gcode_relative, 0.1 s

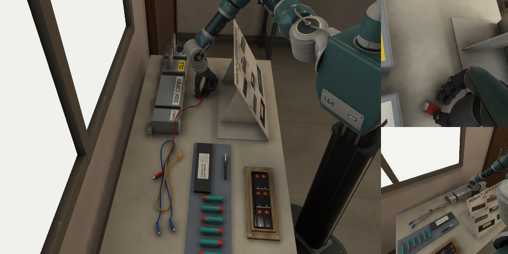R 135 -568 19, 32 12 -94, -94 -9 -33, 15, tips 16 32 125, 24 62 125, 6 63 126, -10 40 66, -21 39 60. Base. Camera 825 388 1012, -39 -58 -71, -83 55 1

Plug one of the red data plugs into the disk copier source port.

G91 G1 X0.0 Y0.0 Z0.0 A0.0 B0.0 C0.0 S15.5
M100 (thumb) -1.0 -0.6 0.0
